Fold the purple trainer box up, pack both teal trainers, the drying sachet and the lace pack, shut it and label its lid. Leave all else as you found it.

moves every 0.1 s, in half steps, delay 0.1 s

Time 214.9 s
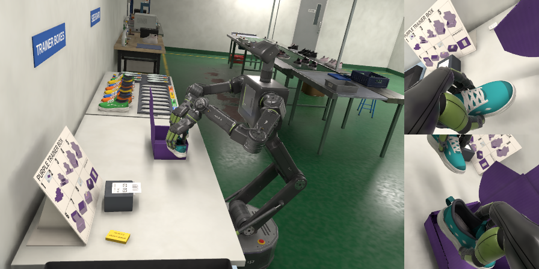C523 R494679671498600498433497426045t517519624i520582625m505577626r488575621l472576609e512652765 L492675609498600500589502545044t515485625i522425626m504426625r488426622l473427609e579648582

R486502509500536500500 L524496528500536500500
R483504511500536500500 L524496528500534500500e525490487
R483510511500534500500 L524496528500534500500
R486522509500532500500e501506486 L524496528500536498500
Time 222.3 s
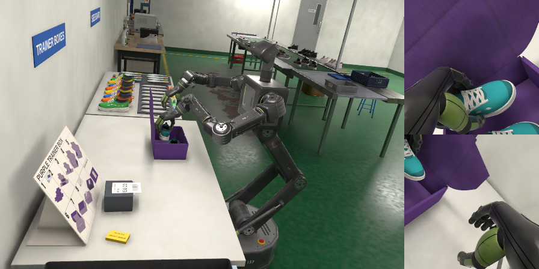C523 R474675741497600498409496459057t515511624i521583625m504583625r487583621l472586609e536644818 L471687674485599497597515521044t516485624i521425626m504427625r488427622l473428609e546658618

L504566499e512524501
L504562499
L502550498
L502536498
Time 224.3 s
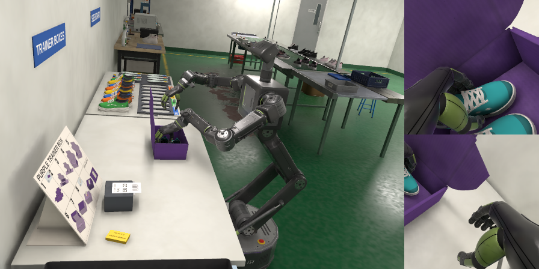C523 R474675741497600498409496459057t515511624i521583625m504583625r487583621l472586609e536644818 L471705673485599497597516521044t515485624i521425626m504427625r488427622l473428609e551667618

L504508501
L502496498
hold
L502498498
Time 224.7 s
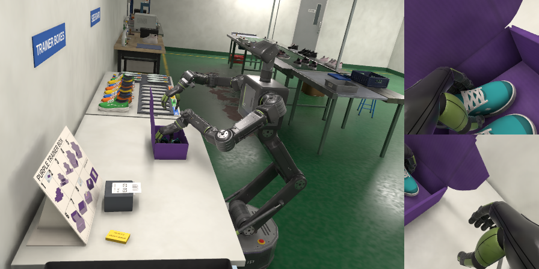C523 R475675741497600498409496459057t515511624i521583625m504583625r487583621l472586609e536644817 L471706673485599497597515521044t514485624i521426626m504427625r487427622l473428609e551667619

Lt500477496i499513497
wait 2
Lt500482497i500510498m500504499l500501500
Lt500493499i500504499m500502499r500501500
Lt500501500i500499500m500499500r500499500l500499500
Lt500503500i500497500m500497500r500497500l500497500
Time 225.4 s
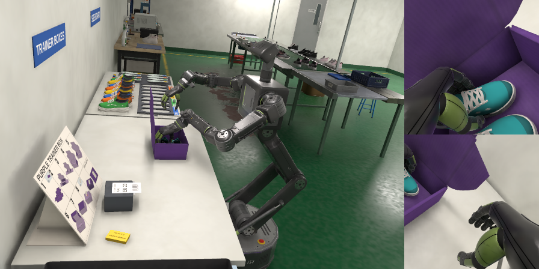C523 R474675741497600498409496459057t515511624i521583625m504583625r487583621l472586609e536644818 L471706673485599497597515521045t515486624i521425625m504426625r487427622l472428609e551667619

Lt500504500i500495500m500495500r500495500l500495500
Lt500504500i500494500m500492500r500492500l501492500
Li500496500m500492500l500492500
Lm501494500l500494500
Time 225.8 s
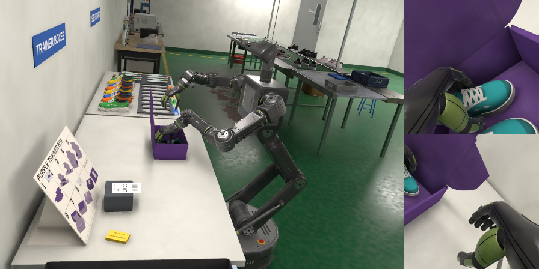C523 R475675741497600498409496459057t515511624i521583625m504583625r487583621l472586609e536644818 L471706673485599497597516521055t515490625i521419625m504420625r487419622l473420610e551667619

Lm501496500
Lt500500499
hold
Lm500499500
hold
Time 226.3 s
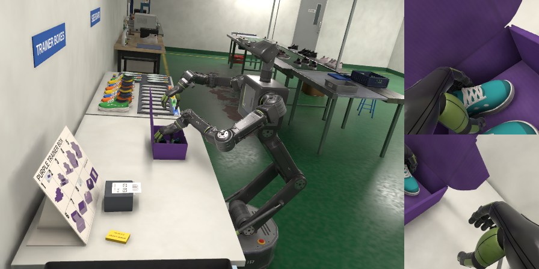C523 R474675741497600498409496459057t515511624i521583625m504583625r487583621l472586609e536644817 L471706673485599497597516521057t515490624i521418625m504416625r487418622l473416610e551667619

Lt500500501
Lm499500500
R505498503 L502494498
R522498530 L502476498t500498500m500501500
R544496561 L502452498
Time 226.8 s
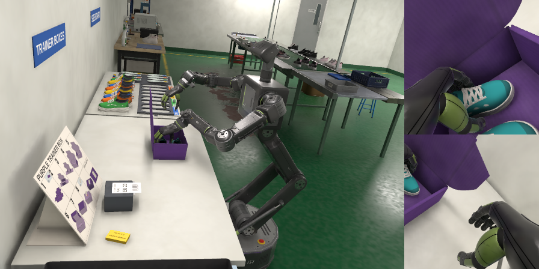C523 R475675741497600498409496459057t515511624i521583625m504583625r487583621l472586609e537644818 L471706673485599497597516521058t515490625i521418625m504416625r487418622l473416610e551667619

R556496580 L502428500m500501500
R555496582 L504414499m500501500l500499500
R554498580 L512416482500494500500
R554498580 L521432462500488498500t500501500i500499500m500499500r500499499l500499500e497468477
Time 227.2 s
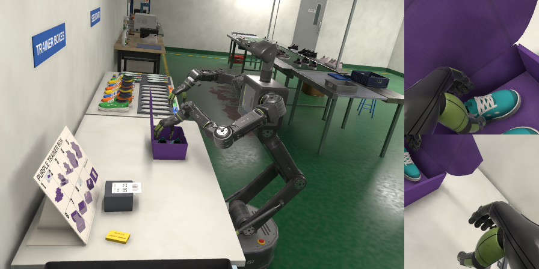C523 R485675757496600498409496459057t515511624i521583625m504583625r487583621l472586609e553636830 L471692674484599497597516521055t515488624i521418625m504417625r487418622l473416610e548662618

R554496578 L532466440501480496500m500499500e512482464
R551496575 L545496420502472498500t500502500r500499500l500499500e531502456
R534498549 L551514411502470498500i500499500r500499500e542514452
L551516411501470496500t500502500m500499500r500499500l500499500e544510452
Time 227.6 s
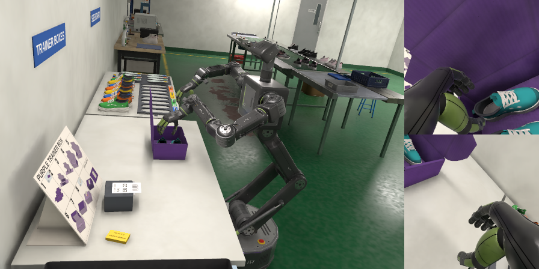C523 R496675775496600498409496459057t515511624i521583625m504583625r487583621l472586609e576621837 L478684662486599496593514535057t515489624i521417625m504417625r487417621l473414609e552659610

R502498500 L549516411501468496500i500499500r500499500e545508455
L547514412503468497500t500502500i500498500m500498500r500498500l500498500e547506455
L545516410503468497500l500499500e549504458
L542514407501468496500t500502500i500498500m500498500r500498500l500499500e548502460
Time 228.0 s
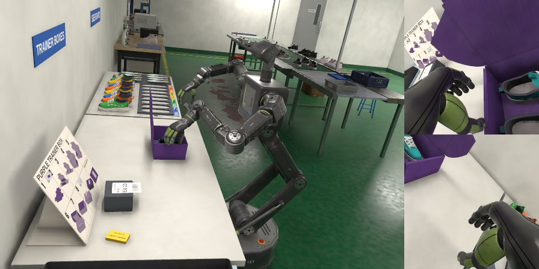C523 R497675777497600498409496459057t515511624i521583625m504583625r487583621l472586609e579619838 L488687642489599495582512556060t515491624i521416625m504416625r487415622l472413609e562661600

L532514405500468498500t500501500e545498463
L522516402503468497500t500501500i500499500m500498500r500499500l500499500e542496469
L512514400503468497500t500501500m500499500e537492473
L504514400500470498500t500502500i500499500m500499500r500499500l500499500
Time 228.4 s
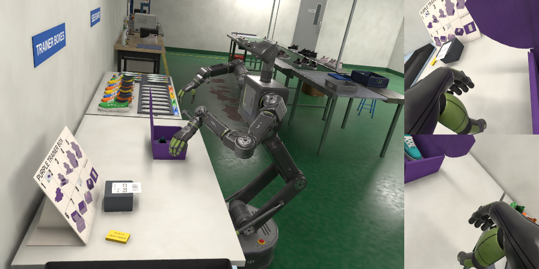C523 R497674777497600498409496459057t515511624i521583625m504583625r487583621l472586609e579619838 L495691621492600495567509574063t515492624i521414625m504414625r487413621l472411609e572661591

L496514399500470498500m500499500
L490514399502470498500t500502500i500498500m500498500r500498500l500498499
R502498498 L486514398502470498500
L483514402500470498500i500498500r500498500
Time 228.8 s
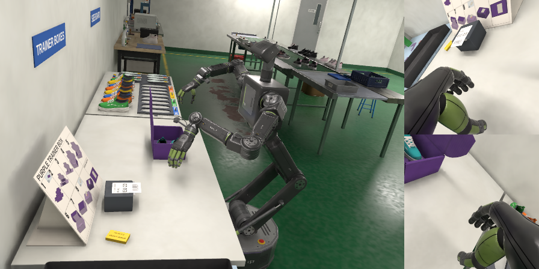C523 R497675777497600498409496459057t515511624i521583625m504583625r487583621l472586609e579619838 L494695599495600495548506587066t515494624i521413625m504412625r487412622l473411609e577659588

L481512403500470498500t500501500e483488502
L481512401500472498500t500502500i500499500m500499500r500499500l499496499
L482512399500472498500
L482512406502472500500t500501500m500499500
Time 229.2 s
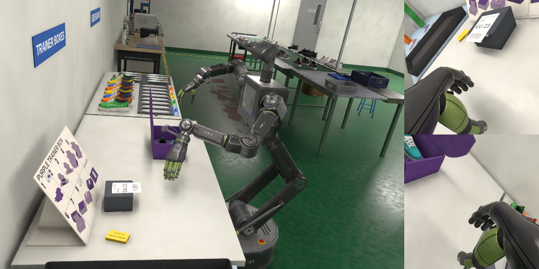C523 R497675777497600498409496459057t515511624i521583625m504583625r487583621l472586609e579619838 L490698578499600496528504596069t515495624i521411625m504411625r487410622l473412609e574657589

L489508440500482500500
hold
hold
hold
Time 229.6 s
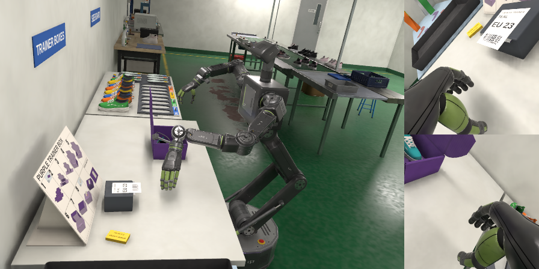C523 R497675777497600498409496459057t515511624i521583625m504583625r487583621l472586609e579619838 L487700565500600497515503599070t515496624i521411625m504410625r487410622l472408608e569656591

hold
hold
hold
R500498498 L500500500
hold
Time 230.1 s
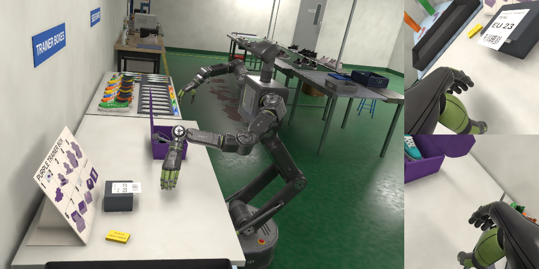C523 R497675777497600498409496459057t515511624i521583625m504583625r487583621l472586609e579619838 L487700565500600496515503599070t515496624i521411625m504410625r487410622l472408608e569656591

L500498500
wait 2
B501502500
B505508500
B511518500
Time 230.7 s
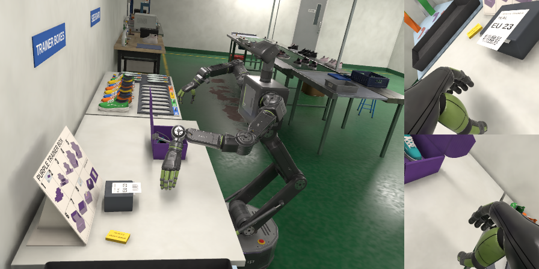C523 R497675777497600498409496459057t515511624i521583625m504583625r487583621l472586609e579619837 L487700565500600496515504599070t515496624i521411625m504410625r487410622l472408608e569656591

L499502494502498500500 B516528499
B521537499
L499504494 B526544499
B530550500
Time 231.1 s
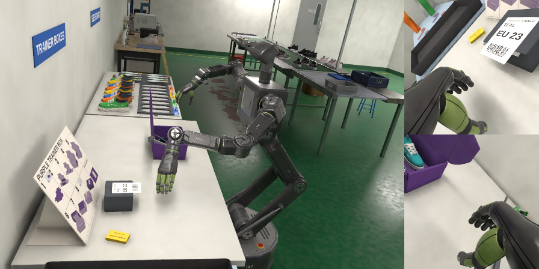C523 R494675765496600498409496459057t515511624i521583625m504583625r487583621l472586609e575619825 L483700553500600497514503599071t515496624i521411625m504410625r487410622l472408608e564656579

B532554499
B533556499
B534557499
B533556499
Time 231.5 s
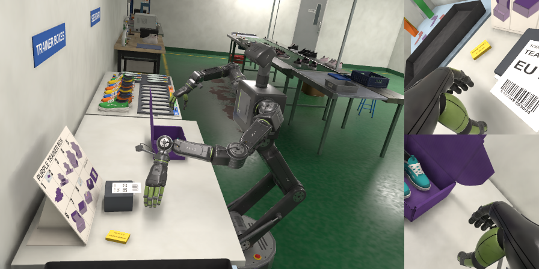C523 R486675743497600498409496459057t515511624i521583625m504583625r487583621l472586609e567619800 L475700531500600497514503599071t515496624i521411625m504410625r487410622l472408608e556656554

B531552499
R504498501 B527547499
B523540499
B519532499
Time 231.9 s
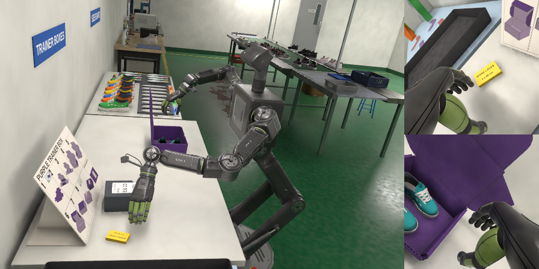C523 R477675714497600498409496460057t515511624i521583625m504583625r487583621l472586609e559619775 L465701502500600497515503599071t515496624i521411625m504410625r487410622l472408608e547656529

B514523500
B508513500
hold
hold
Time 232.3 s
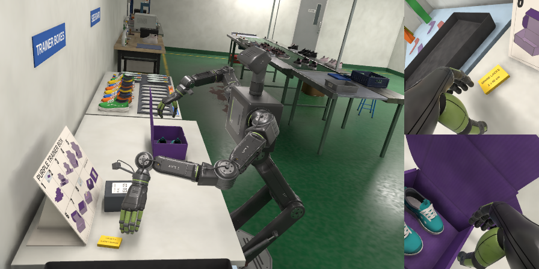C523 R473674702497600498408496460057t515511624i521583625m504583625r487583621l472586609e556619763 L461701490500600497515503599071t515496624i521411625m504410625r487410622l472408608e543656517

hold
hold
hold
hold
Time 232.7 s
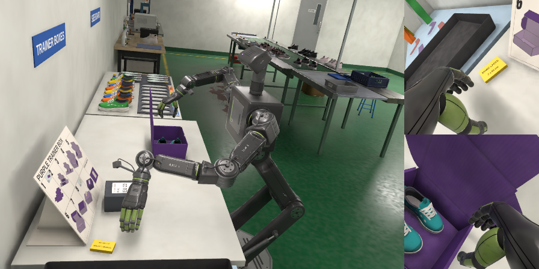C523 R474675704497600498408496460057t515511624i521583625m504583625r487583621l472586609e555619763 L461700492500600497515503599071t515496624i521411625m504410625r487410622l472408608e543656517

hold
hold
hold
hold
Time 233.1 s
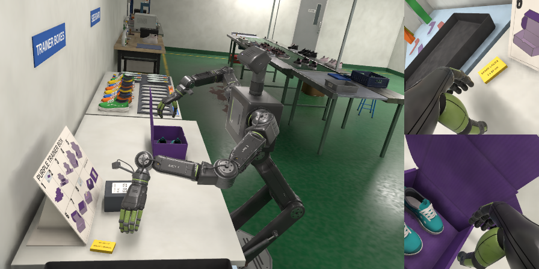C523 R473675703497600498408496460057t515511624i521583625m504583625r487583621l472586609e555619763 L461700491500600497515503599071t515496624i521411625m504410625r487410622l472408608e543656517

L466498486
L435498478502500500500
L450498487
hold
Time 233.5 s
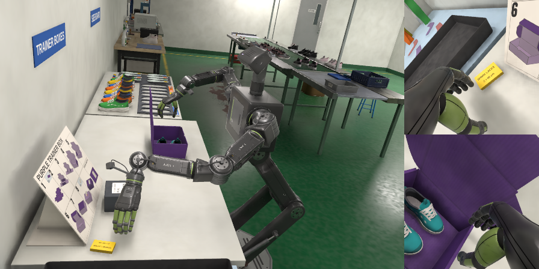C523 R473675703496600498408496460057t515511624i521583625m504583625r487583621l472586609e555619763 L456700489500600498515502599071t515496624i521411625m504410625r487410622l472408608e535654522

hold
hold
hold
hold
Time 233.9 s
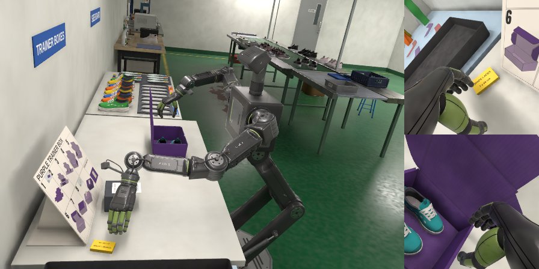C523 R473675703497600498408496460057t515511624i521583625m504583625r487583621l472586609e555619763 L452700488500600498515502599071t515496624i521411625m504410625r487410622l472408608e534653524

L500498500 B501504497
B503516487
B505531475
B507541467
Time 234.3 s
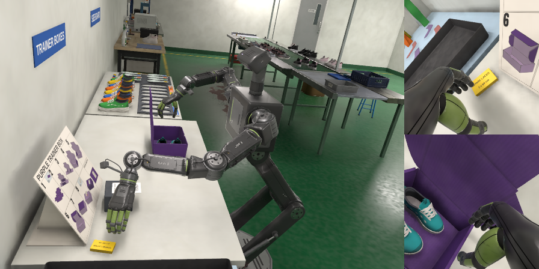C523 R474675703497600497408496461057t515511624i521583625m504583625r487583621l472586609e557619761 L450699489500600497516503599071t515496624i521411625m504410625r487410622l472408608e532653522

B508544465
B507538470
B505525480
hold
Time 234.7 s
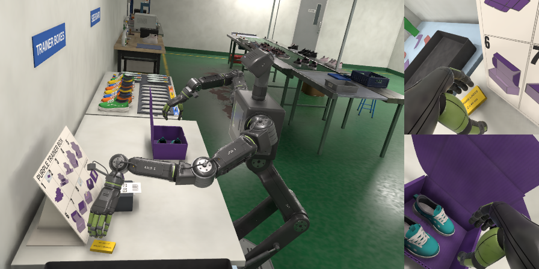C523 R482674693496600499405496470057t515511624i521583625m504583625r487583621l472586609e570619745 L437701482500600498526502597071t515496624i521411625m504410625r487410622l472408608e521653510

hold
hold
hold
hold
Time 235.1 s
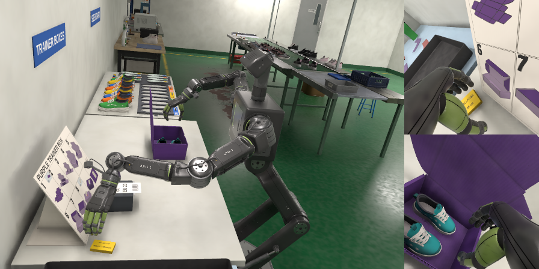C523 R483675694496600498404496472057t515511624i521583625m504583625r487583621l472586609e572619743 L434700484499600497527503596071t515496624i521411625m504410625r487410622l472408608e520653509

hold
hold
hold
hold
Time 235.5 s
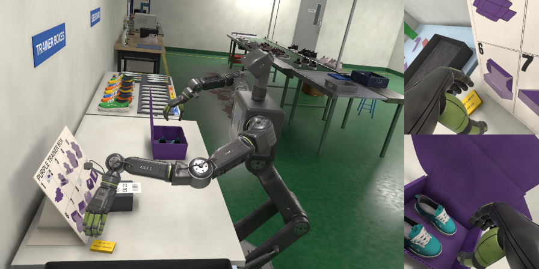C523 R483675693496600499404496472057t515511624i521583625m504583625r487583621l472586609e572619743 L435700483500600498527502596071t515496624i521411625m504410625r487410622l472408608e520653509

hold
L516508475500490500500
L528518454500482500500
L530528452500482500500
